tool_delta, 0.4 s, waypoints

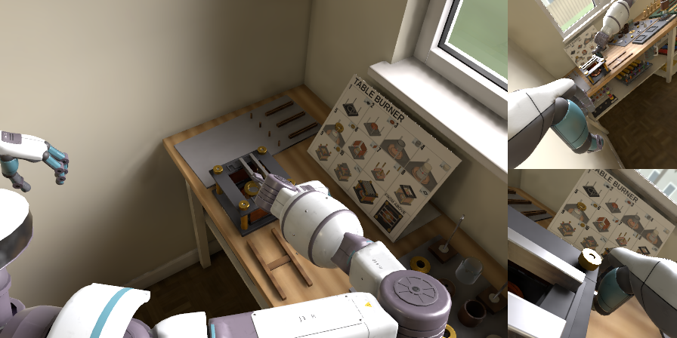R 165 1076 786, 12 99 8, 85 -15 51, 21, tips 21 37 153, 34 79 155, 9 79 154. L -521 845 712, 1 100 1, -93 1 -36, 58, tips 21 -19 153, 30 -97 154, 6 -97 155. Base. Camera 1100, 0 75 66, 100 0 0

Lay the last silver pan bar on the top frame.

R500500500500500500486t500508500i500491500m500493500 L499500500500500500499t500500500i501500500m500500499 B500500500
